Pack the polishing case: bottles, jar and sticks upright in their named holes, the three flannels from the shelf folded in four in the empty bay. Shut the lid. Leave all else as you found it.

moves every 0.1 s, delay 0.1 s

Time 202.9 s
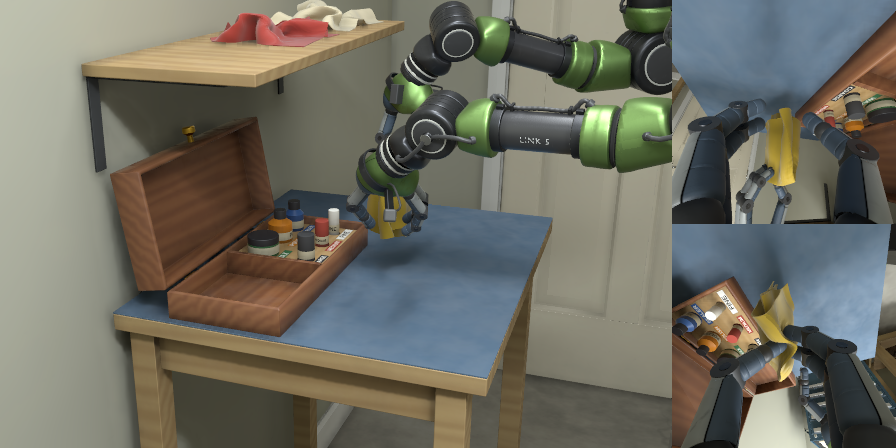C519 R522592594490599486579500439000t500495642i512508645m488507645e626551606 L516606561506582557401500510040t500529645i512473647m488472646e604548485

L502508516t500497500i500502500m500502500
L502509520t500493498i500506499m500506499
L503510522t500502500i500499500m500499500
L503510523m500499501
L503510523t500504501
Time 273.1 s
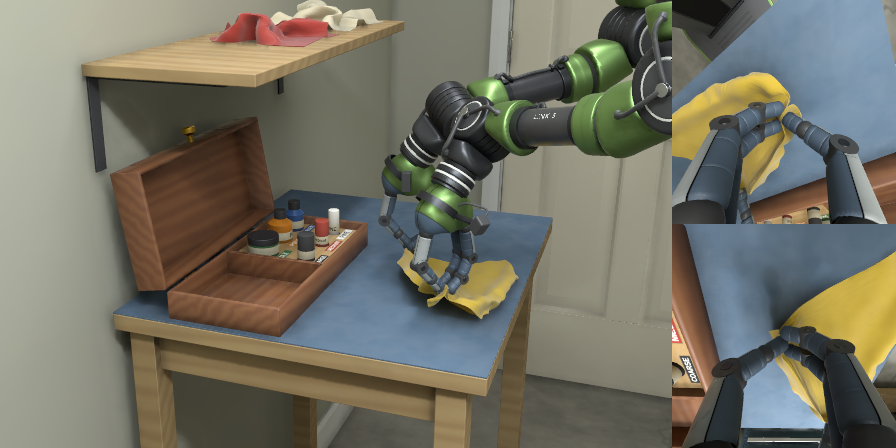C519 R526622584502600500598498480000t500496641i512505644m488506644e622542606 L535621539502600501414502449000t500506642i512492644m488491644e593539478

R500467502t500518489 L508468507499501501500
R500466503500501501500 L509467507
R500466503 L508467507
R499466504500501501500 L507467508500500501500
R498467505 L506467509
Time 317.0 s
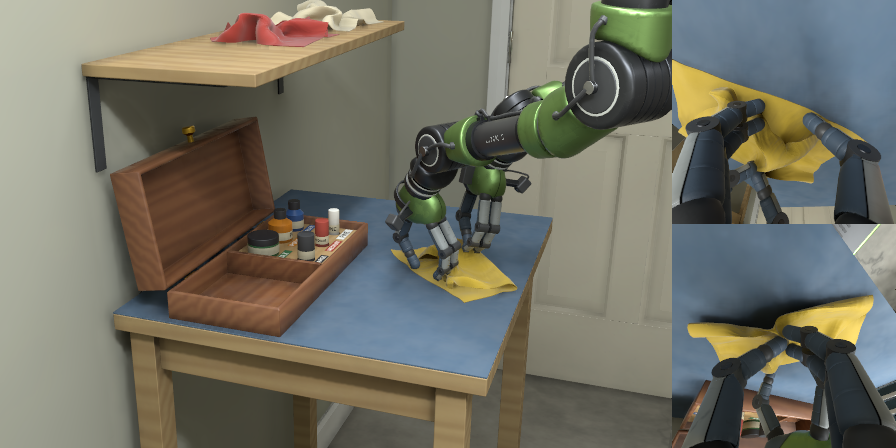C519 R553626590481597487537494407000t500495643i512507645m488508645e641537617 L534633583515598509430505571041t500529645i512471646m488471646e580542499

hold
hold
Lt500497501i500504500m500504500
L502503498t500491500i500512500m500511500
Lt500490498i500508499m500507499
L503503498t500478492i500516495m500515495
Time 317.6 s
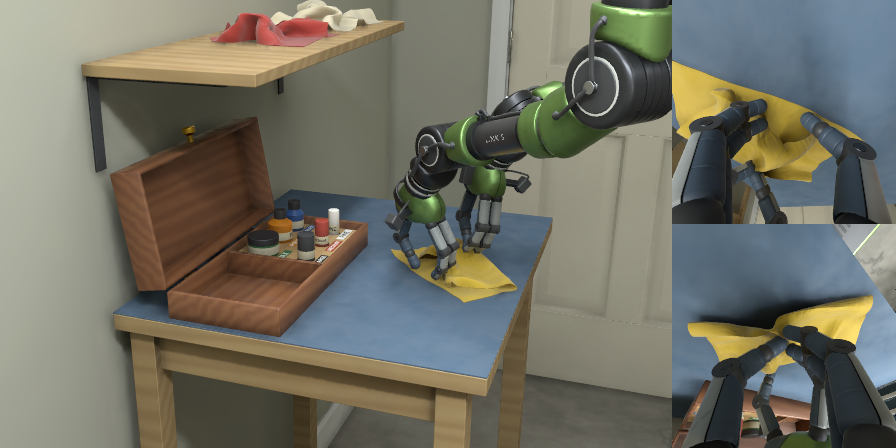C519 R553626590481597487537494407000t500495643i512507645m488508645e641537617 L534633583515598509430504571030t500523645i512475647m488478646e580542499

L502502499t500471487i500523492m500521492
Lt500478490
L500500500t500488495i500514496m500512496
Lt500519510i500489506m500488506
hold
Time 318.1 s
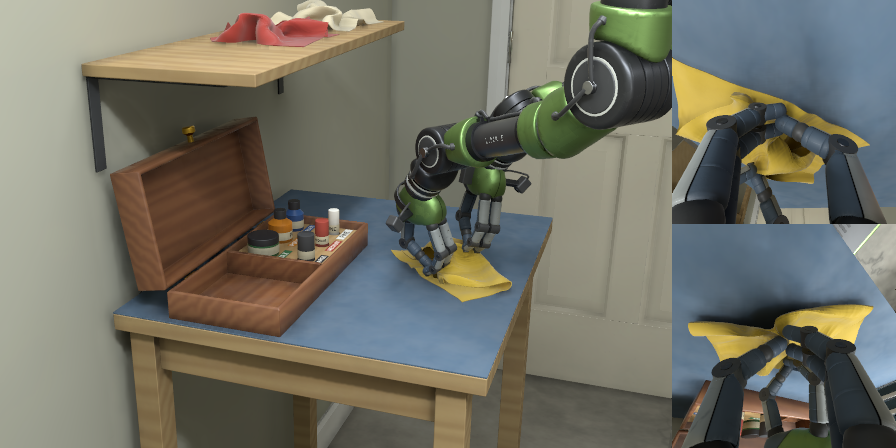C519 R552626590481597487537494407000t500495643i512507645m488508645e641537617 L534634583516598508430505571000t500502638i512493642m488493642e580542499

hold
Li500492503
Lt500505502i500492503
Li500492502
Lt500505501i500492502
Lt500506501i500492502
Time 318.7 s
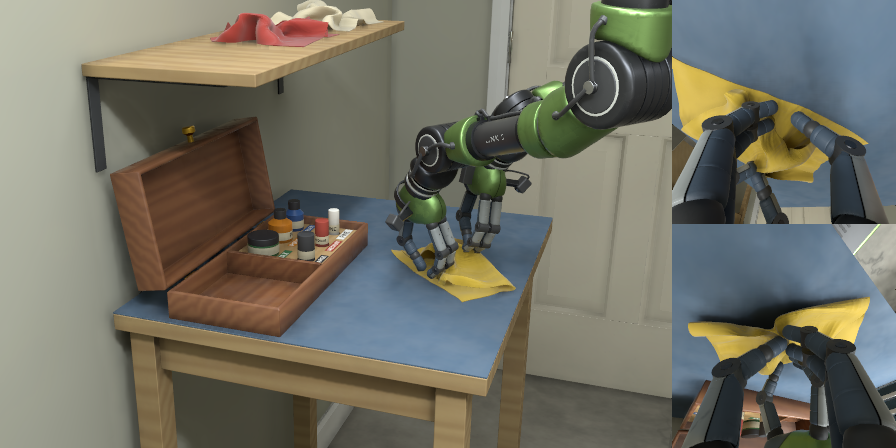C519 R553626590481597487537494407000t500495643i512507645m488508645e641537617 L534634583516598509430505571017t500517645i512484646m488482646e580542499

Li500492502
Lt500506502i500492503
Lt500506502
Lt500511502i500488503m500496500
R500497500 L501499499t500521501i500478502m500488500
R500494500501499501500 L500496499t500526500i500472501m500486500
R500490500502499502500 L499493498t500524499i500474499m500489500
R500487500503498502500 L497489498t500511499i500490499
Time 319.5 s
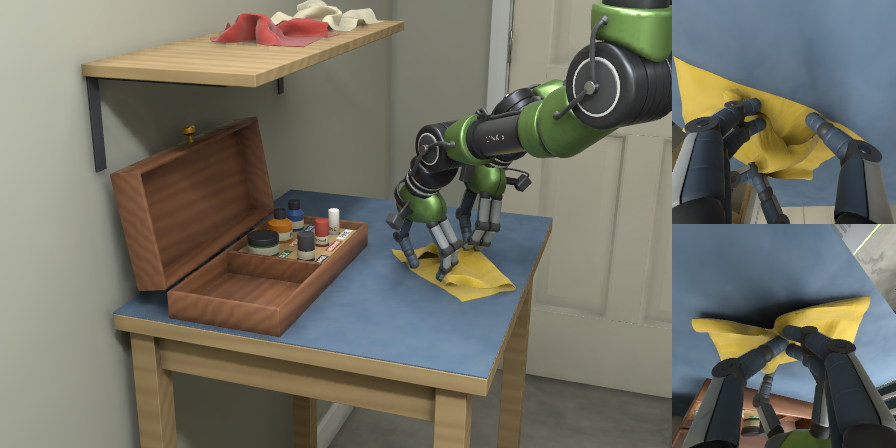C519 R552625591480597487538496407000t500495643i512507645m488508645e641537617 L534632582516598508430505571060t500541645i512459647m488470647e580542499

R499485499503498502500 L496487498501499500500t500500499i500500499m500501500
R499484499502498502500 L496487497t500484499i500513499m500511498
R498485499502499502500 L495487497502498501500t500473495i500522497m500519495
R497485499 L494487496502497501500t500499501i500501500m500496500
R496486498 L494488496502497501500t500501502i500500501m500498502
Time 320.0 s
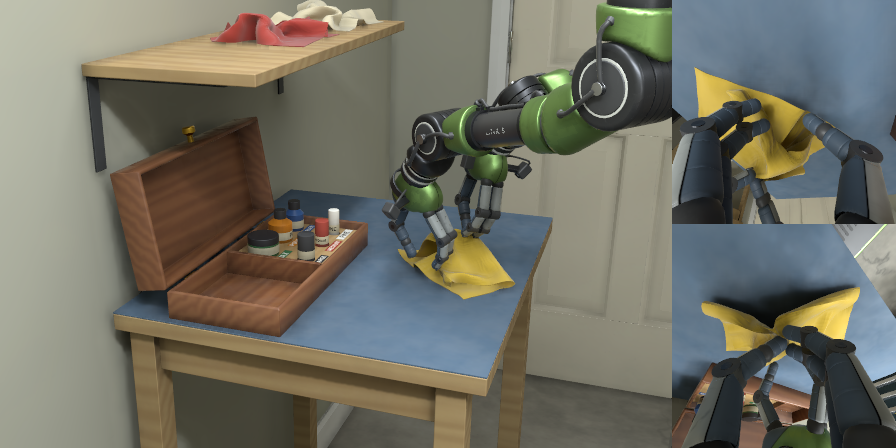C519 R551618590478597490540500408000t500495643i512507645m488508645e642536619 L532627581515598511429503570034t500526643i512471645m488480644e582542496

R495485497 L494488496503497500500t500508503m500487503
R495487497 L494489496503497500500m500493501
R496488498 L494489496502497500500t500502500
R497490498 L495492496502498501500
R497492498 L497493497501498501500
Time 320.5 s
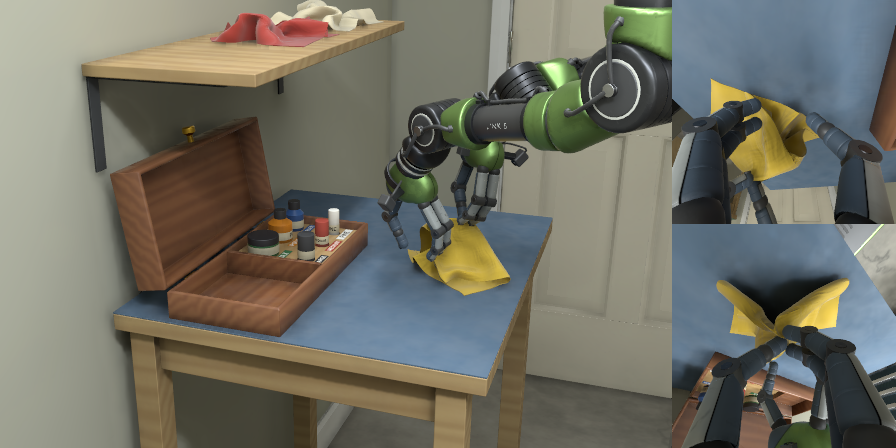C519 R549613590478597490540500408000t500495643i512507645m488508645e642537619 L529622580514598515426501567049t500534646i512467647m488468647e584542494

R498494498 L498496498
hold
hold
hold
hold
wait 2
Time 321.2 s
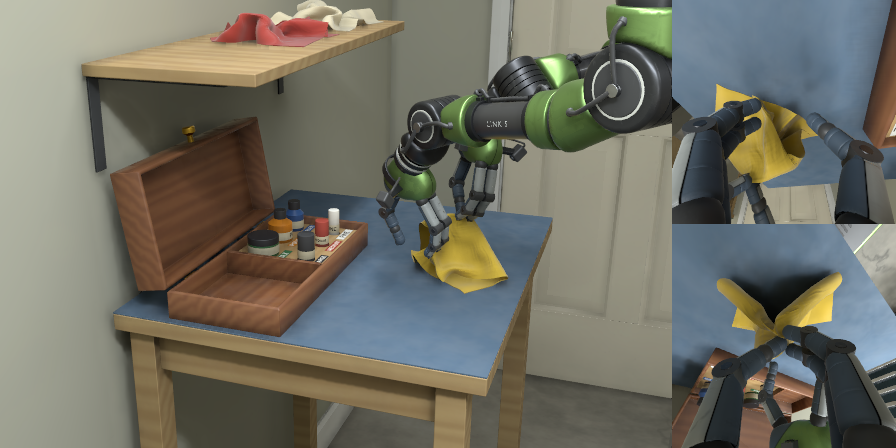C519 R549612589478597490540500408000t500495643i512507645m488508645e642537618 L528621580514598515425500566050t500534645i512467647m488467647e584542494

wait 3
R501496500500499500500 L500496499501499499500
R500492500500498500500 L498492498502498499500
R500487499500497500500 L496488497503496498500
R499484499500497500500 L495486496503495498500
R499482499500497500500 L495484496503494498500
R499481499500497500500 L495483496503494498500
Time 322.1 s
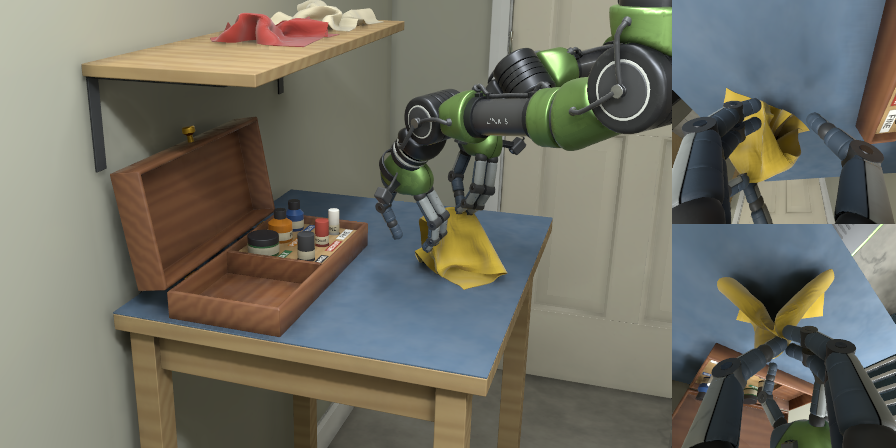C519 R548607589478597490543500410000t500495643i512507645m488508645e643536619 L527617579515597519422500562050t500534645i512467647m488467647e585541493

R499481499500497500500 L495483496504494498500
R499481498500497500500 L495483496504494497500
R499481499500497500500 L494483496503494497500
R499481499500496500500 L494483497503494498500
R499481499500496500500 L494483496503494498500
